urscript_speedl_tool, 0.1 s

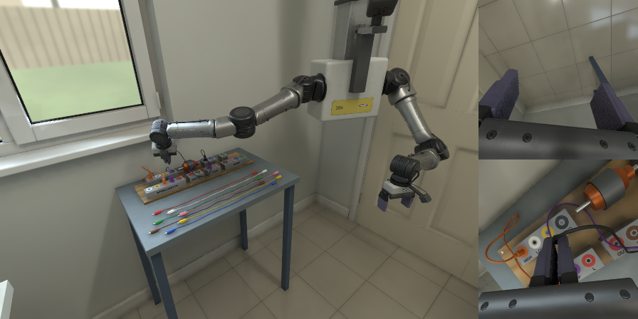R -347 443 976, -12 88 46, 99 5 16, 5. L 588 606 783, 0 100 0, -99 0 -15, 94. Base. Camera 1371, -2 43 90, 100 5 0

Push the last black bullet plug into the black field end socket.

speedl(in_tool([-0.007, 0.010, 0.101, 0.02, 0.07, -0.04]), a=5) # right
rq_move(254) # right
speedl(in_tool([0.000, 0.000, 0.000, 0.00, 0.00, 0.00]), a=5) # left
rq_move(0) # left
set_base([0.000, 0.000, 0.00])
